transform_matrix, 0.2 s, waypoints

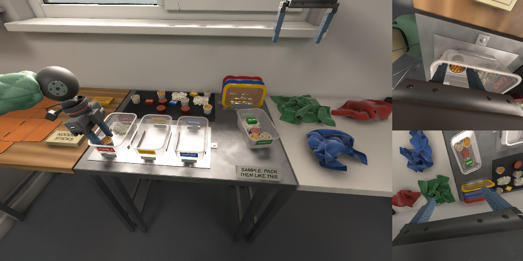R 710 -243 1139, 0 0 -100, 0 100 0, 110. L 512 352 860, 0 -23 -97, 100 0 0, 44. Head 5 42. Camera 142 8 1266, 73 6 -68, 8 -100 0
right matrix: -1.000 0.000 -0.002 0.710 0.000 1.000 -0.003 -0.243 0.002 -0.003 -1.000 1.139; gripper: 0.110
left matrix: 0.002 1.000 0.000 0.512 0.974 -0.002 -0.227 0.352 -0.227 0.000 -0.974 0.860; gripper: 0.044
head: 0.081 0.735

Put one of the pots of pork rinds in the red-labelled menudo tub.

right matrix: -1.000 0.000 -0.001 0.710 0.000 1.000 -0.001 -0.243 0.001 -0.001 -1.000 1.138
left matrix: 0.001 1.000 -0.002 0.512 0.976 -0.002 -0.219 0.351 -0.219 -0.001 -0.976 0.861
